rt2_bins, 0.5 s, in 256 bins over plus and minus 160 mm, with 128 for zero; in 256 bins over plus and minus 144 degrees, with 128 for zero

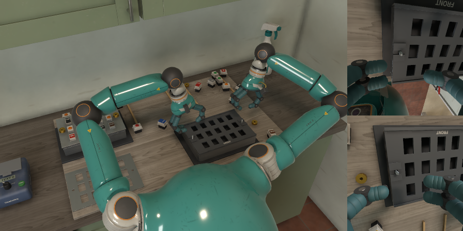R 362 -341 1045, -8 30 -95, 2 96 30, 43, tips 0 -29 129, 12 31 130, -12 31 130. L 361 -110 1043, -8 -26 -96, 3 -97 26, 45, tips 0 32 130, 12 -30 130, -12 -30 130. Base. Camera -437 275 1880, 70 -28 -66, -39 -92 -3

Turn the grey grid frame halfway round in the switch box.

0 128 128 138 128 128 128 163 128 128 128 128 128 128 128 128 128 128 128 139 128 128 128 163 128 128 128 128 128 128 128 128 128 128 128 128
